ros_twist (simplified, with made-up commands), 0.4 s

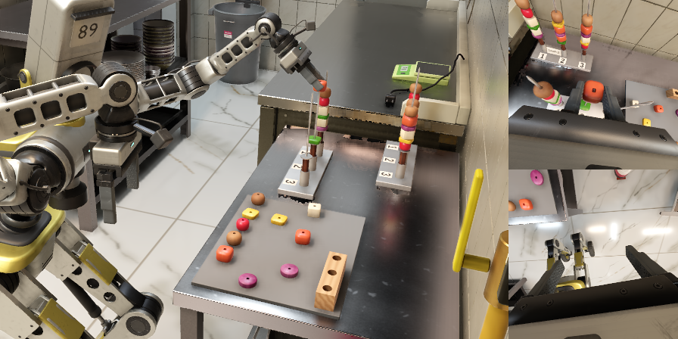R 277 -293 276, 0 0 -100, 0 -100 0, 110. L 594 406 278, 73 -12 -67, -16 -99 0, 33. Base. Camera 603 -1158 812, -10 88 -46, 99 14 5

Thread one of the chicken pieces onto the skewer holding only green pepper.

right_twist: {linear: {x: 0.000, y: 0.000, z: 0.000}, angular: {x: 0.00, y: 0.00, z: 0.00}}
right_gripper: {position: 0.110}
left_twist: {linear: {x: 0.000, y: 0.000, z: -0.120}, angular: {x: 0.00, y: 0.00, z: 0.00}}
left_gripper: {position: 0.027}
cmd_vel: {linear: {x: 0.000, y: 0.000}, angular: {z: 0.000}}
